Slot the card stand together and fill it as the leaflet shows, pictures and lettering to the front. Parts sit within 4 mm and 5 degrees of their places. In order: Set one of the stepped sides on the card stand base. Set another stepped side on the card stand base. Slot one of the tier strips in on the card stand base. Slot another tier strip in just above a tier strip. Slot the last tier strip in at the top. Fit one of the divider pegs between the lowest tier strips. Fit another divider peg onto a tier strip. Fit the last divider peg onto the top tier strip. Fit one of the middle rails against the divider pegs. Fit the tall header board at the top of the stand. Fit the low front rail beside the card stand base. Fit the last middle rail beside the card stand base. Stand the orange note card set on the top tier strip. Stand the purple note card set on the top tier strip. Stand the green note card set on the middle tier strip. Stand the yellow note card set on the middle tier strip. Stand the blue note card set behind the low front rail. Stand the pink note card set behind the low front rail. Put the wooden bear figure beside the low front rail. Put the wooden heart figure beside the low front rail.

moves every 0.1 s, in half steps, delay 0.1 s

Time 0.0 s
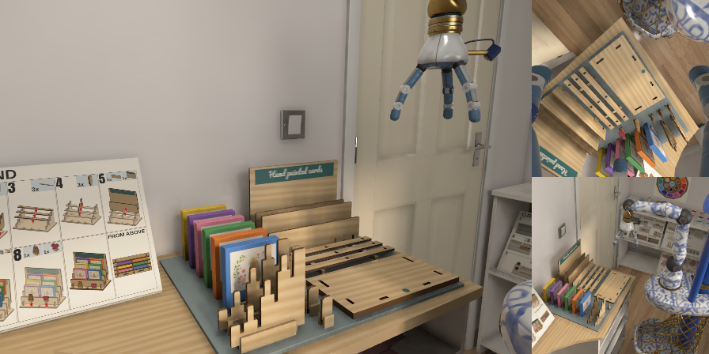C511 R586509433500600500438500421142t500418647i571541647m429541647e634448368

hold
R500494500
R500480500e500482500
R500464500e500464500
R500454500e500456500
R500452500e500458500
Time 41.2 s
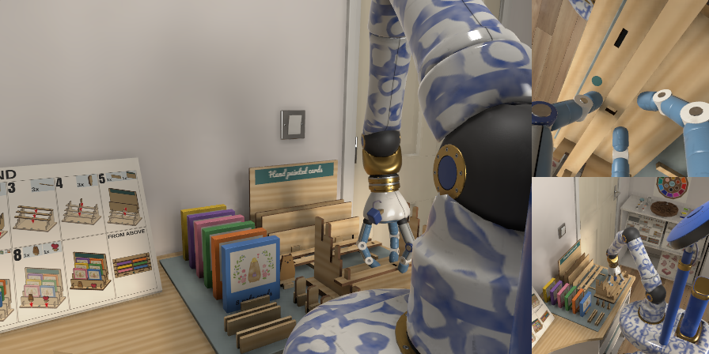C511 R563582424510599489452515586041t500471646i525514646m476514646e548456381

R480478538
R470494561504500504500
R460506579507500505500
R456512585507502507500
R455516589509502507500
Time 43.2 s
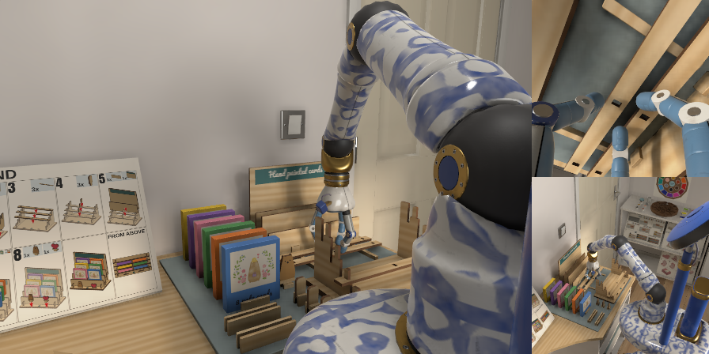C511 R542590463500600499452501588040t500473646i524514647m476514647e544479398

Rt500499500
hold
Rt500502500i497498500m503498500
Rt500505500i495497500m505497500
Ri495497500m505497500
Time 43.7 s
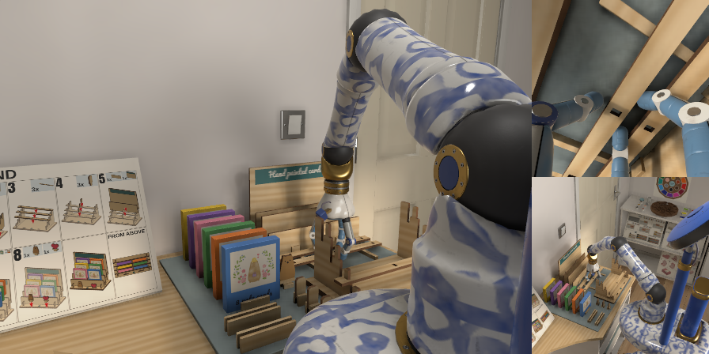C511 R542593463500600499452500588041t500472646i524514647m476514647e544481399

Rt500504500i495497499m505497499
Rt500499500i495497499m501499499
Rt500499500i495497500
hold
Rt500502499i499499499m501499499
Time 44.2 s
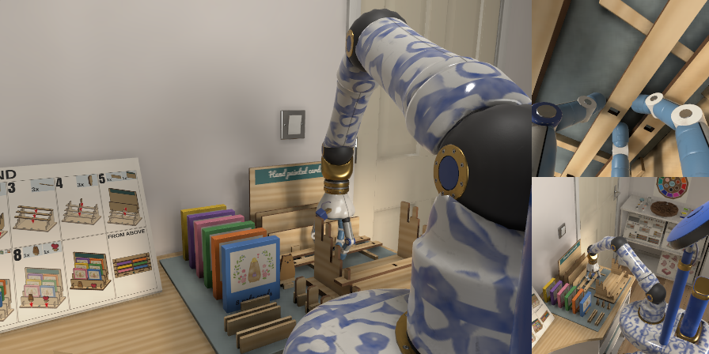C511 R542593463500600500452500588030t500474647i517511647m481511646e544481399

Rt500508497i493495496m508495497
Rt500514495i487491492m515492493
Rt500517493i484489490m517490491
Ri487490491
Rt500517493i492490495m506491496
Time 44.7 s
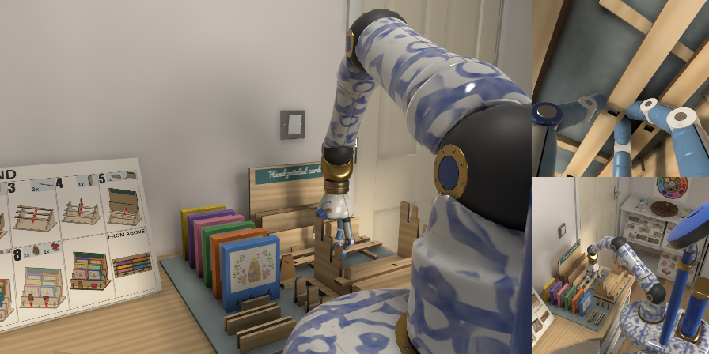C511 R542593463500600500452500588016t500476646i508509643m491509642e544481399

Rt500516494i492491495m506492496
Rt500516493
R500494500
R502470498
R503440494500500498500
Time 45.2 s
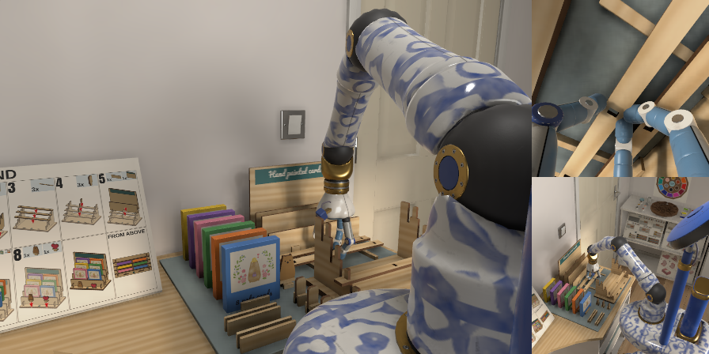C511 R542592463500600500452500588015t500476647i506509642m493509642e544481399

R509416485498500498500
R512402477496500496500
R517398470493500495500
R518402464493500495500
R522410456494500497500
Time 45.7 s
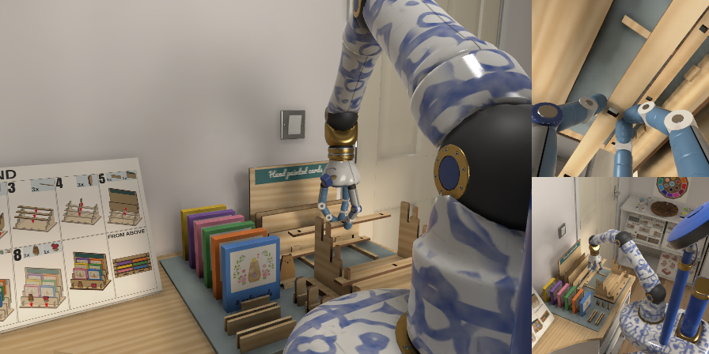C511 R545570458503600498452503587015t500476646i506509643m493509642e544466390

R525422449492500497500i493490494m507491495
R532444438491500495500
R537468430493500495500
R539492426494500497500
R537514428492500499500
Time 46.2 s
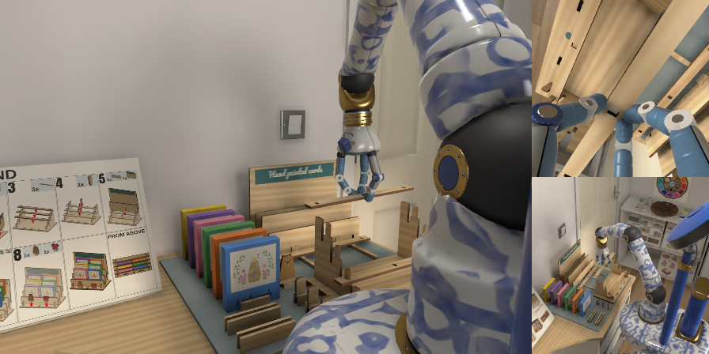C511 R552552445506600494452509587015t500476646i506509643m493509642e547452375

R528534445
R518548464496500498500
R510558481496500498500
R505556493
R502534498
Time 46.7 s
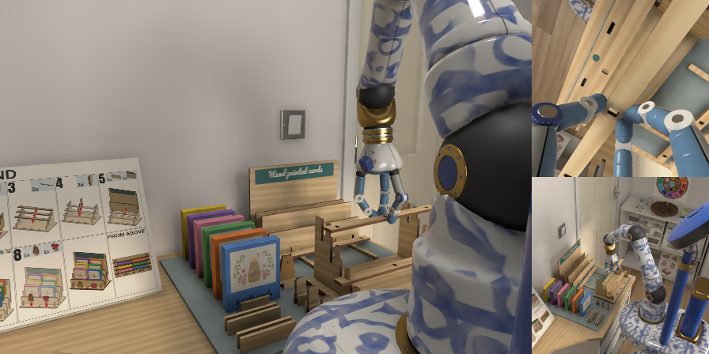C511 R560560430508599490452513587015t500476646i506509643m493509642e549450373

hold
hold
hold
R500500500
R500504500498498500500
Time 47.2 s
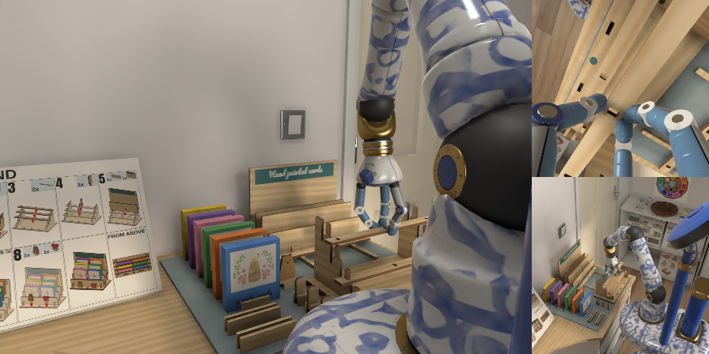C511 R560566430508599489452513587015t500476646i506509643m493509642e549452375

R500508500
R500510500
R500508500
R500506500
R500508500i493489493m508492494
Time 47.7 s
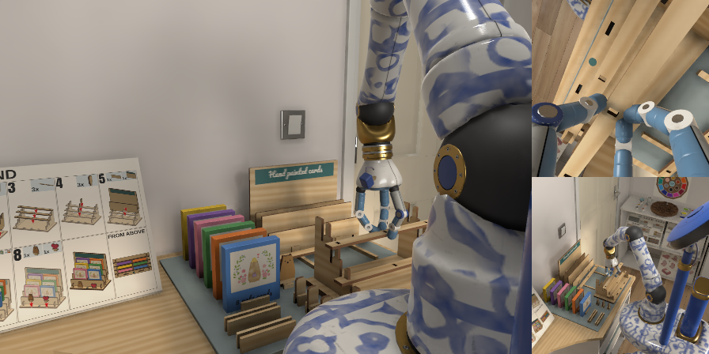C511 R560569430508599488451514586015t500476646i506509643m493509642e549453377

R500510500
R500510500
R500510500
R500510500
R500510500
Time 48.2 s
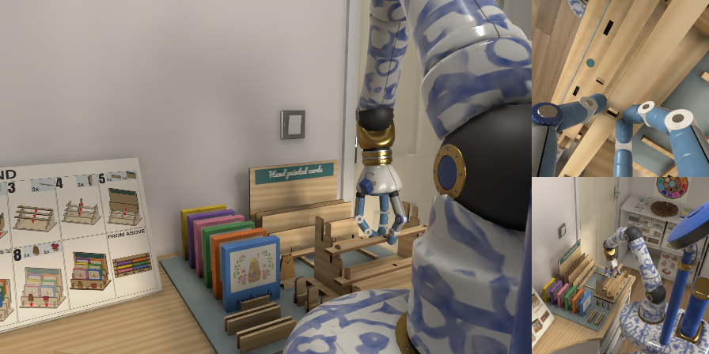C511 R560571430508599488451514586014t500476646i506509642m493509642e549454378

R500510498
R500510498
R500510500
R500510500
R500510500
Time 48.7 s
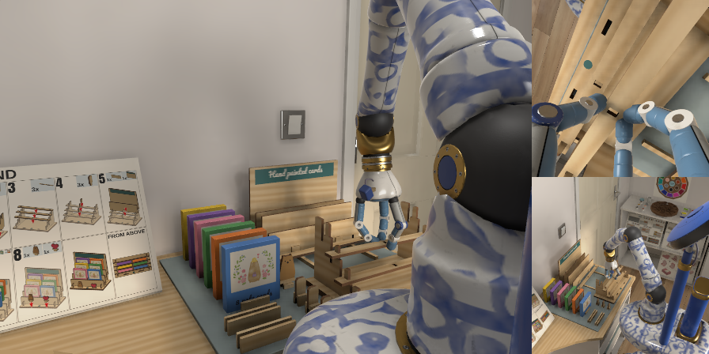C511 R560574430508599488451514586014t500476646i506509642m493509642e549455380

R500506500
R500504500
R500500500
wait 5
Rt500508497i497495498m503496498
Rt500499500i499500500m501500500
Ri501500500m499500500
Rt500499500i501500500m499501500
Rt500499500i502501500m498501500
Rt500498500i503501500m498501500
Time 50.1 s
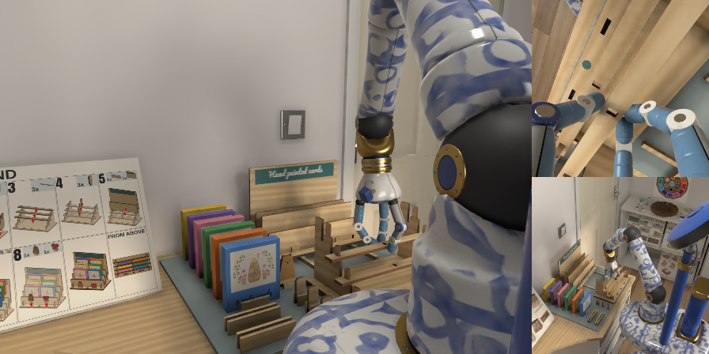C511 R560575430508599488451514586018t500473647i507510642m492510642e549456380

Rt500495499i513505502m488504502
Ri516505503m487504503
Rt500499500i513503503m488503504
Rt500502500i507501502
Rm496501502
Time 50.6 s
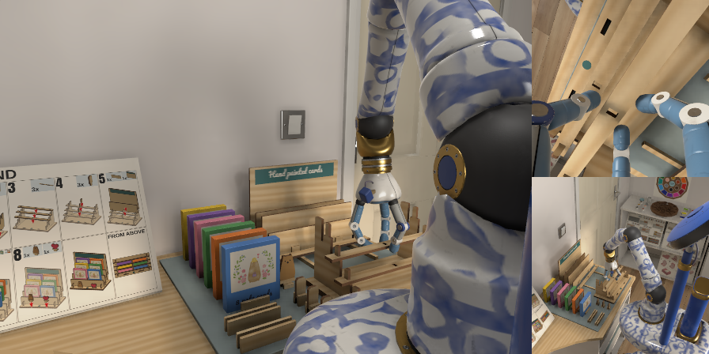C511 R560575430508599488451514586039t500469646i523514645m479514645e549456380

Rt500501500i502500501
Rm498501500
hold
Rm499500500
R500486500
R500466500
R495460511
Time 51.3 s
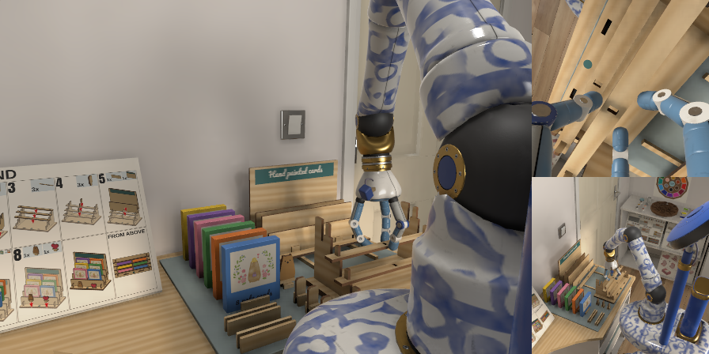C511 R560573430508599488451514586042t500471646i525514646m475515646e549455380

R485470530502500502500
R473490553507500505500t500494500i506503500m495503500
R463510572513502507500i506504500m494503500
R456526585515502509500
R453536589515500509500
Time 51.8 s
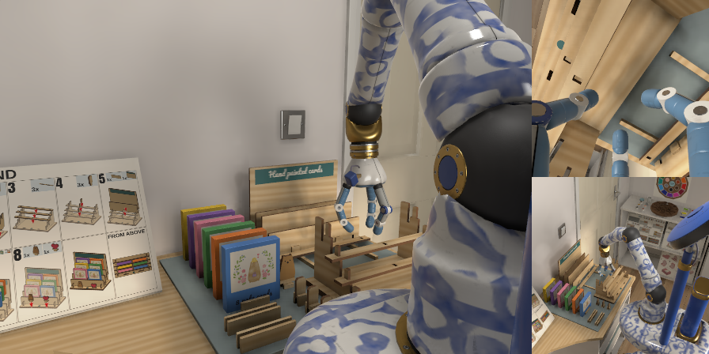C511 R553570443504600494451507587052t500466646i530517647m471517647e548457381

R453542589517500508500
R455544589517502508500
R458542581517502508500
R464534564515500509500
R478522540511500505500
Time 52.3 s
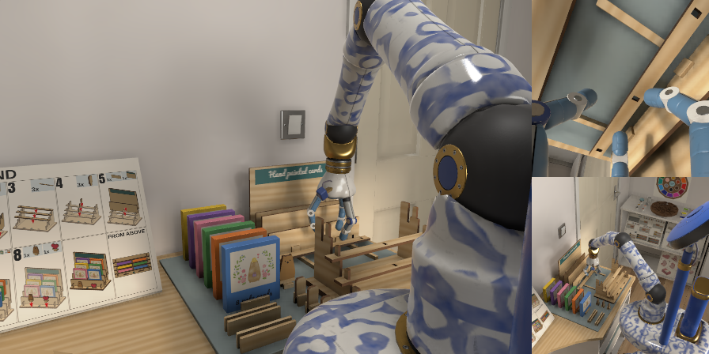C511 R540581466496600507452492588055t500465646i531518647m469518647e545472394

R492510519
hold
hold
hold
R498520502502498502500
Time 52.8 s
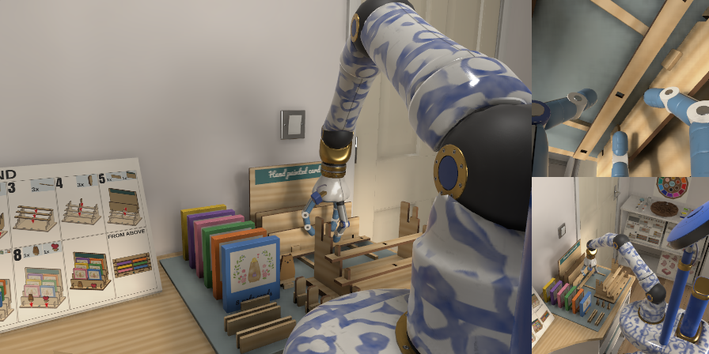C511 R539583470495599510453489587055t500465646i531518647m469518647e545476396

R496540502
R496546504
R498540504
R498524500
R500506500
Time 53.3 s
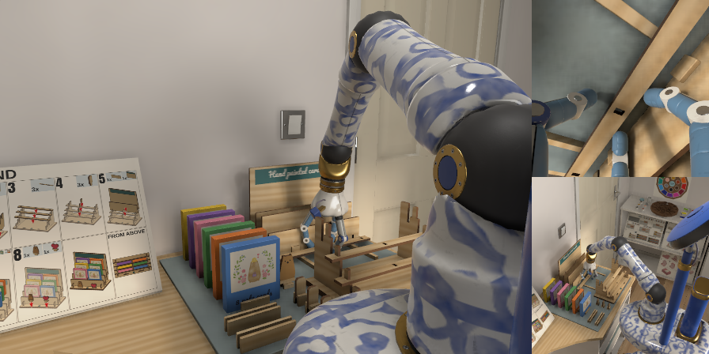C511 R538592471494599510452488587055t500465646i531518647m469518647e545481399

hold
R500500500t500502500i498499500m502499500
Rt500504500i496497500m504498500
Rt500504500m504498500
Rt500504500i496497500m504498500
Rt500504500i496498500m504498500
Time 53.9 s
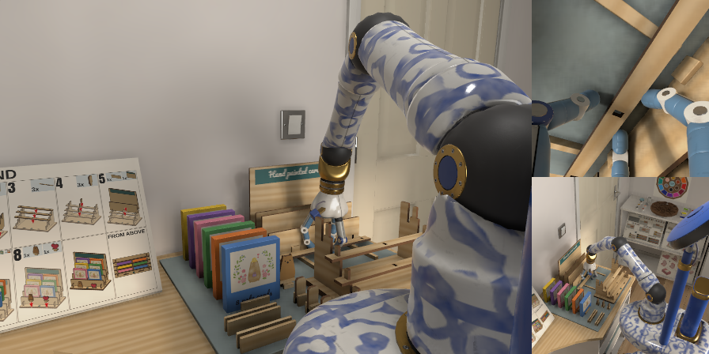C511 R538593471494599511452488587048t500468646i528516647m472516647e545482400

Rt500504500i496498500m504498500
Rt500504500i496498500m504498500
Rt500504500i496498500m504498500
Rt500504500i496498500m504497500
Rt500504500i496497500m504497500
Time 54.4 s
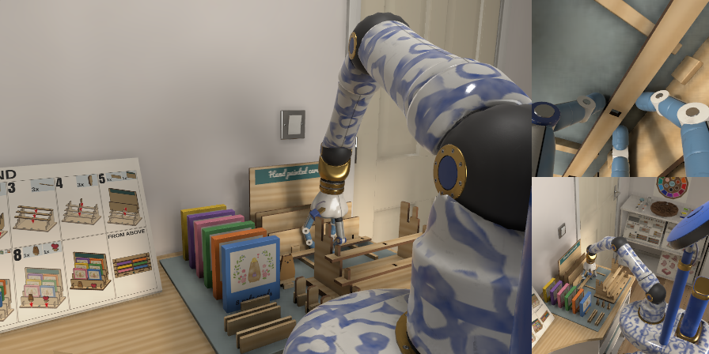C511 R538593471494599511452488587036t500474646i522513647m478513647e545482400

Rt500499500i496497500m504497500
Ri495497500m505497500
Ri495497500m505497500
Ri495497500m505497500
Ri495496499m501499499
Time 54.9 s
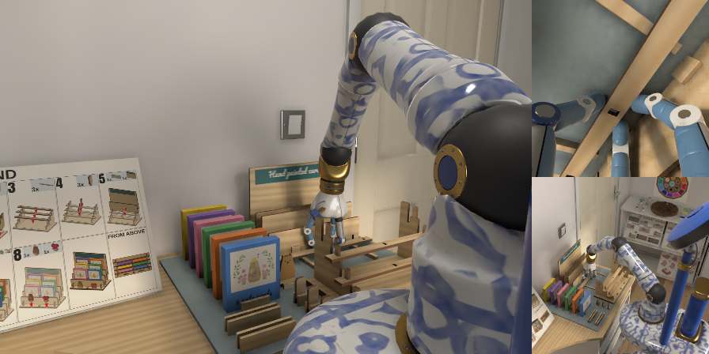C511 R538593471494599511452488587028t500474647i517510647m483510647e545482400

Ri494496499
Ri494496499
Rt500501500i495496499m499500500
Ri497497499
Rt500507498i493494496m507496497
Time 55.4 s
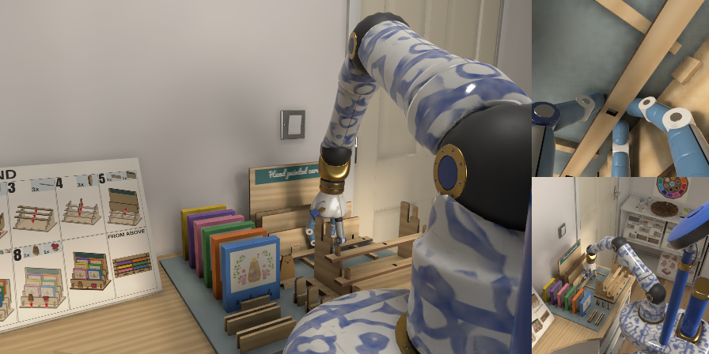C511 R538593471494599511452488587024t500473647i511508648m484510646e545482400

Rt500513495i487490491m514492493
Rt500517492i482487487m518489489
Rt500517493i487488490m511491493
Ri488488490m510492493
Ri488488491m510492494
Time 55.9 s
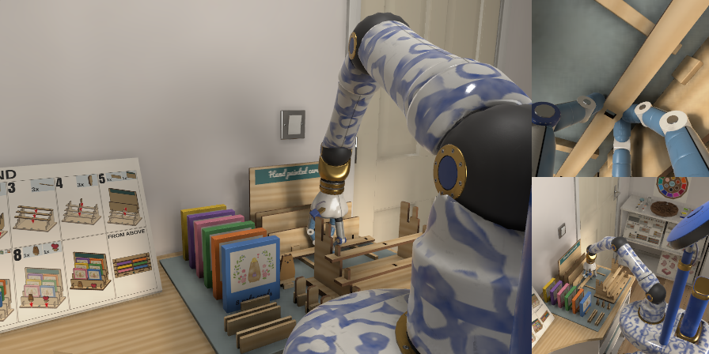C511 R538593471494599511452488587014t500474646i504507644m492507643e545482400

hold
hold
R504472496498500498500
R507442491
R512420479496500496500
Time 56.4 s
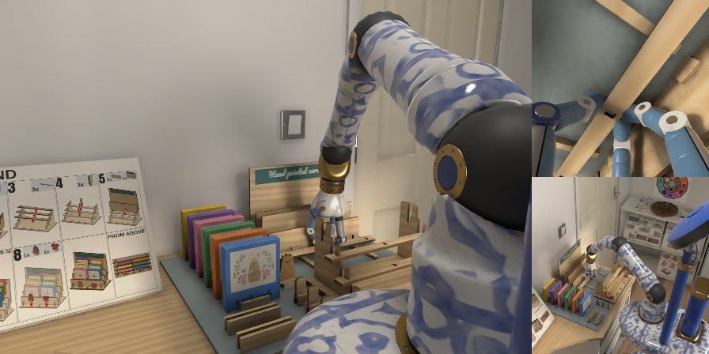C511 R538590471495599510452488587014t500474646i504507644m492507643e545480399

R519410466491500495500
R523408453487500493500i489487491m509491493
R527412449485500491500
R528416445485500491500
R530422441485500491500
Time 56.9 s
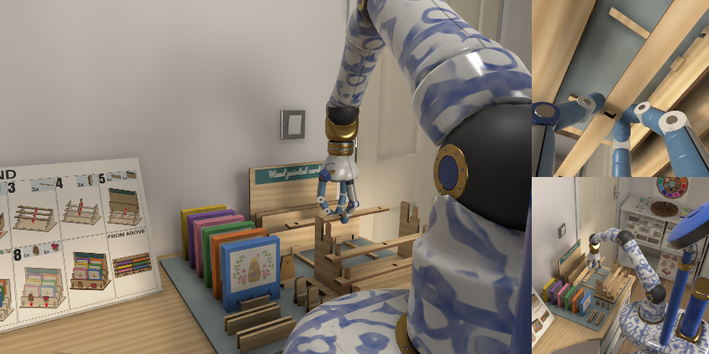C511 R544567461500600503452497587014t500474647i504507644m492506643e545464388

R535438434485500493500
R535458432487500493500
R535480432487500493500
R532500438489500495500i490486491m509492494
R524520457
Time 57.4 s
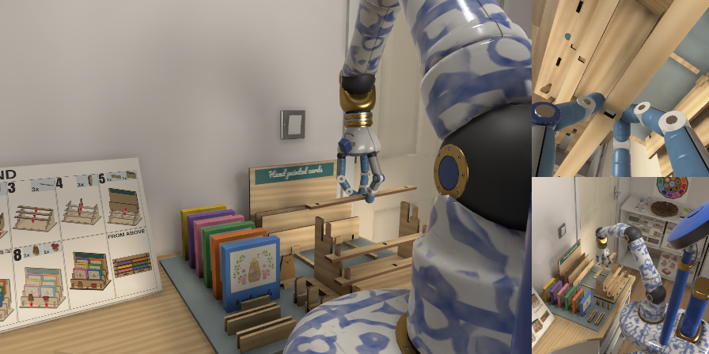C511 R553553443506600493452509587014t500474647i504507644m492506643e547452376

R514530476496500498500
R505520489496500498500
hold
hold
hold
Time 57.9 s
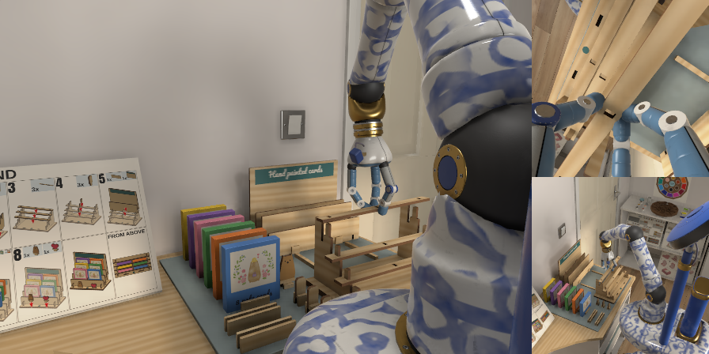C511 R556557436507599489452513587013t500474647i504506644m492506643e548452375

hold
R498504500498498502500
R498510500498496504500i491486491
R498510502498496504500
R498508500498498502500
R500508500
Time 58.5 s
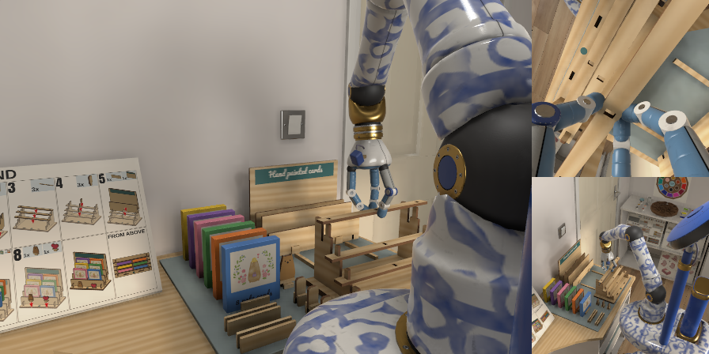C511 R556559437506599488450513585013t500474647i504506644m492506643e548453376

R500508500
R500508500
R500508500i491485491m508491494
R500510500
R500510498
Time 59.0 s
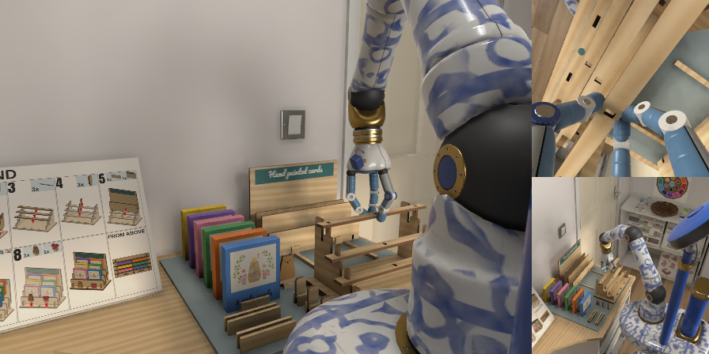C511 R556561437505599487449514585013t500473647i504506644m492506643e548454378

R500510498
R500510500
R502510500
R502512500
R500512500t500518492i492485491
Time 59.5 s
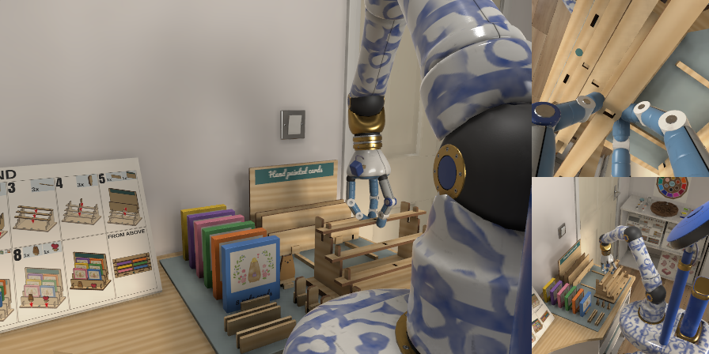C511 R556565437505599487449514585013t500473647i504506644m492506643e548455379

R500510500
R500508500
R500506498
R500506498i493485492m507492495
R500500500
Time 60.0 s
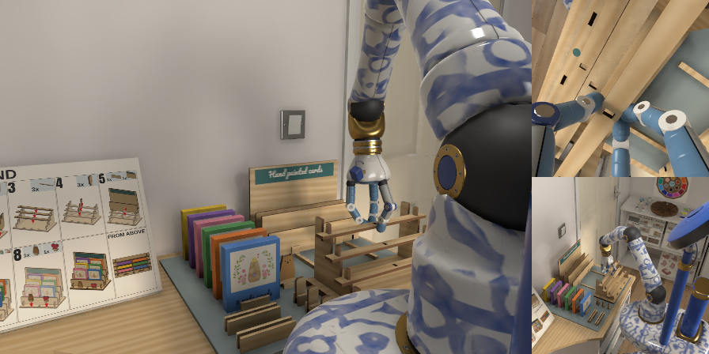C511 R556567437505599487449514585013t500473647i504506644m492505643e548456380

hold
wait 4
Rt500515494i493492495m505494497
Rt500505498i498496498m502498499
Rt500499500i501500500m499500500
Rt500499500i501500500m499500500
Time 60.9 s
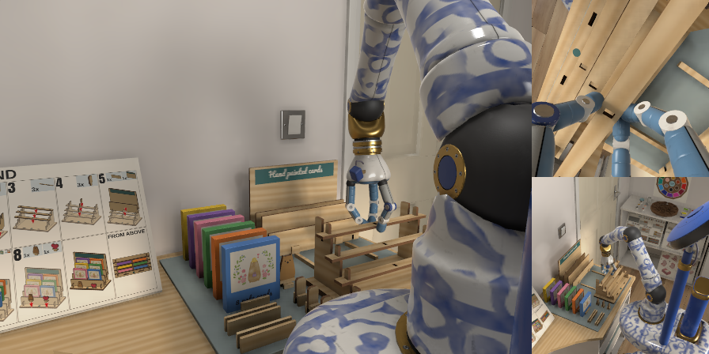C511 R556567437505599487449514585015t500472647i505506644m492506643e548456380

Rt500499500i502500500m498501500
Rt500498500i502500500m498501500
Rt500495499i508503500m492504500
Rt500494499i518507501m487507502
Rt500497500i521508502m488506503
Rt500501501i512505502m492504503
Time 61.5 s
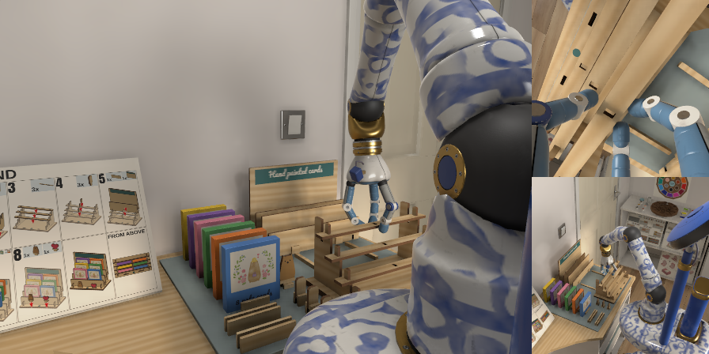C511 R556567437505599487449514585035t500465646i517511645m482512644e548456380

Rt500504500m495502501
Rt500505500
Rm498500500
hold
Rt500501500
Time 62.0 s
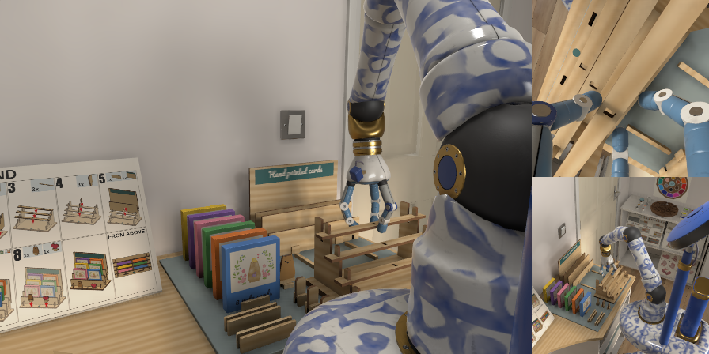C511 R556567437505599487449514585043t500470647i525515647m475514646e548456380

hold
hold
R500484500
R500462498
R497456488502498498500
R494464477504498498500t500501500
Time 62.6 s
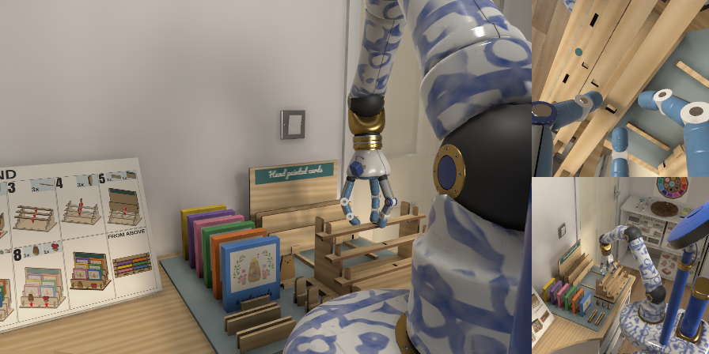C511 R556563436505599487449513585042t500471647i525515647m475514646e548454378

R485476455506500495500t500505500i496498500m504498500
R477486432509500491500t500505500
R465498415513500487500t500505500i496497500
R457510410513500487500t500504500i496497500m504498500
R451520417513500487500t500501500i499499500m501500500
